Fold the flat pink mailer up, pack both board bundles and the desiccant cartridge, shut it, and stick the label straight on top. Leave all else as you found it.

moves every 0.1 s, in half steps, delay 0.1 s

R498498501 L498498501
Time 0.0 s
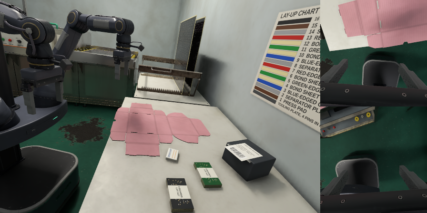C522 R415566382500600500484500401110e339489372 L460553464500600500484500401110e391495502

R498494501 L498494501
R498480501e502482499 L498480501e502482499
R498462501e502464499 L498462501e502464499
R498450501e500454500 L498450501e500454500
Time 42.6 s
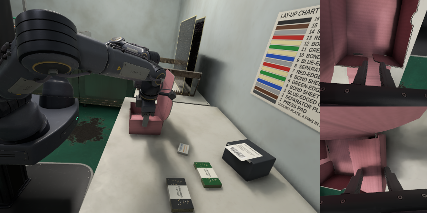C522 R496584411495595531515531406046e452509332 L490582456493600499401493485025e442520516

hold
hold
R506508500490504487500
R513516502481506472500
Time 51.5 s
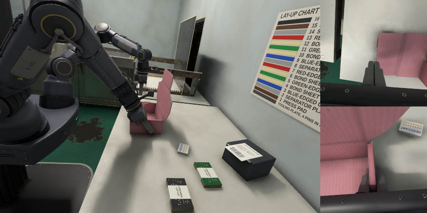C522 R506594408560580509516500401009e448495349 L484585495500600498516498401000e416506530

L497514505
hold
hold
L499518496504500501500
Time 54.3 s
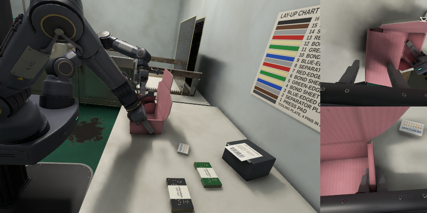C522 R506594409559580510516500401009e447495349 L488577462510584447514446417060e418516535

L504516465506500500486e530502482
L503514470518500503500e537482463
L504514472529500506500e543470449
L502516479535500506500
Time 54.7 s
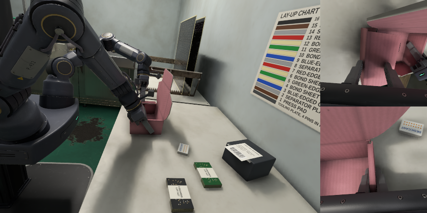C522 R506594409559580509516500401009e448495349 L490581456509587451514450415046e424516531

L500516487535500506500
L499508496522500504500
L499502498
hold
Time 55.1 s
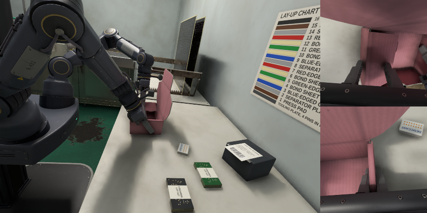C522 R506594409559580510516500401009e448495349 L490584452505595471516470406046e431510521

hold
hold
L506508500513498490500
L515514502528494481500
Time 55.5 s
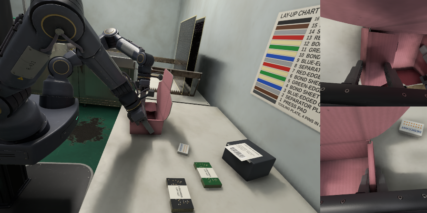C522 R506594409559580509516500401009e448495349 L490584452505596471516471406046e431510521

L519516500530494476500
L519516500529494472500
L515516502525496467500
L513514502525496465500e501474464
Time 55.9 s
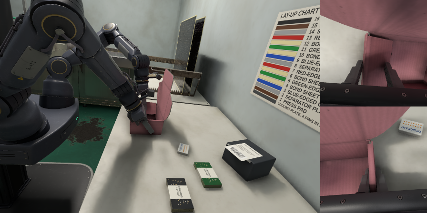C522 R506594408559580509515500401009e448495349 L494587453521597491516488402047e432503512

L514514504522496464500
L516512503518498463487
L518510503513500462500
L518508503508500464476
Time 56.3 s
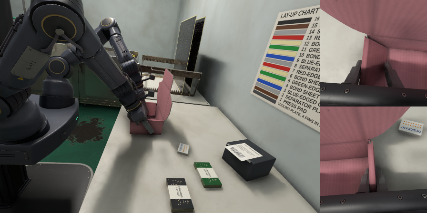C522 R506594408559580509515500401009e448495349 L497590453546588507517499401046e433497504

L509504508503500476500
L500502508500500492490
L499502504499500498490
L499502509500500500490
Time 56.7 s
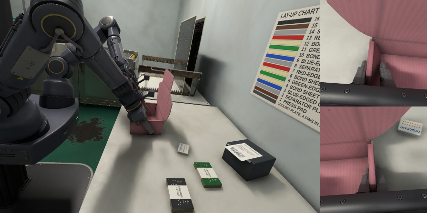C522 R506594408559580508515499401009e448495349 L499591455561579510516500401026e432496503

L498502513502498499490
L498498513502498499467
L499498509
hold
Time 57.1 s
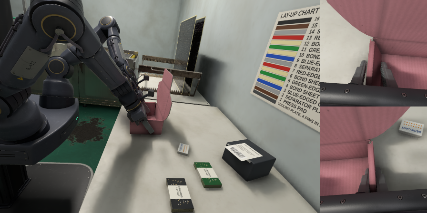C522 R506594409560580510516500401009e448495349 L499591457561578510516500401026e432496503

hold
hold
hold
L499504496500500500497
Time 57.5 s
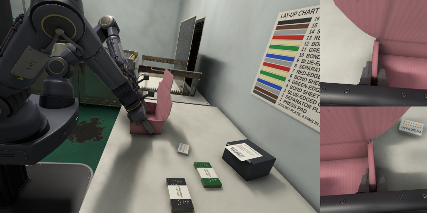C522 R506594409559580509515500401009e448495349 L499591458561578510516500401009e431496504

L499508496
L499514496
L499522496
L499530498500500500508
L499538498
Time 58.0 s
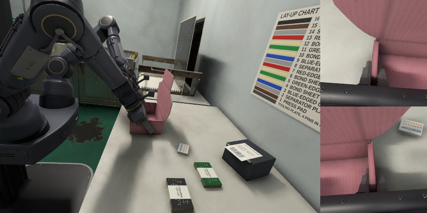C522 R506594408559580509515500401009e448495349 L499591458561578510516500401009e431496504

L499530498498498501508
L499532498
L501532497
hold
